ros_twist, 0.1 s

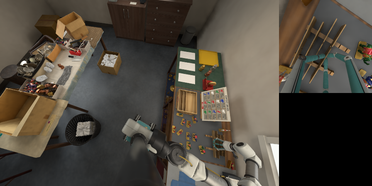R 303 -719 45, 0 0 -100, -30 95 0, 6, tips 0 -7 199, 9 6 200, -8 6 200. Base. Head 30 69. Camera 37 14 1133, 31 19 -93, 50 -87 -1

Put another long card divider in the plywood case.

twist: {linear: {x: 0.000, y: 0.000, z: 0.000}, angular: {x: 0.00, y: 0.00, z: 0.00}}
gripper: {position: 0.000}
thumb: {thumb_x: 0.000, thumb_y: 0.017, thumb_z: -0.015}
index: {index_x: -0.007, index_y: -0.031, index_z: -0.005}
middle: {middle_x: 0.011, middle_y: -0.031, middle_z: -0.011}
cmd_vel: {linear: {x: 0.000, y: 0.000}, angular: {z: 0.00}}
head: {pan: 0.00, tilt: 0.00}
